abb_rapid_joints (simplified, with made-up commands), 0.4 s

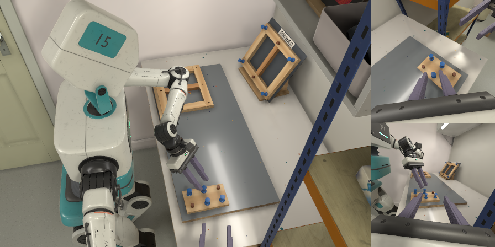R joints -2 91 -29 91 -2 70 -119, 389 -323 129, 25 95 -21, 97 -25 0, 70. L joints 76 7 -88 118 -135 85 70, 381 -121 89, 44 -36 -82, -63 -77 0, 37. Torso joints 319. Base. Camera 213 -773 1230, 10 63 -77, 99 -16 0
T_ROB_R: MoveAbsJ [-1.9,91.0,-29.2,91.3,-2.1,70.4,-119.3], v10, fine, tool0;
T_ROB_R: g_MoveTo 69.8;
T_ROB_L: MoveAbsJ [76.0,7.0,-87.8,118.3,-135.1,85.1,70.2], v10, fine, tool0;
T_ROB_L: g_MoveTo 36.7;
Set_torso [318.7];
Set_base [0.0,0.0,0.0];

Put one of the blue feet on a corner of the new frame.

T_ROB_R: MoveAbsJ [-1.8,90.9,-29.2,91.4,-2.3,70.3,-119.1], v10, fine, tool0;
T_ROB_L: MoveAbsJ [75.6,7.0,-88.1,117.7,-135.5,84.6,70.0], v10, fine, tool0;
Set_base [0.1,0.0,0.0];
